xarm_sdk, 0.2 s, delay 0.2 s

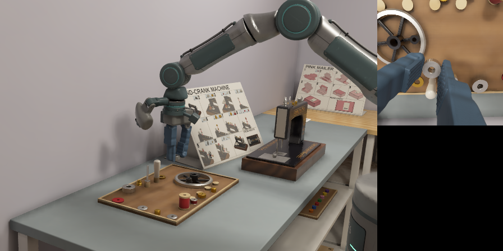R 678 -159 110, 0 0 -100, 66 76 0, 24. Base. Camera 498 1157 521, 10 -97 -23, -99 -11 5
arm.set_servo_cartesian([678.2, -158.8, 110.2, -179.9, -0.3, 139.0])
arm.set_gripper_position(227)
base.move(0.0, 0.0, 0.0)

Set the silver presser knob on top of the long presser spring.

arm.set_servo_cartesian([625.0, -211.5, 186.2, -179.8, -0.5, 139.0])
arm.set_gripper_position(202)
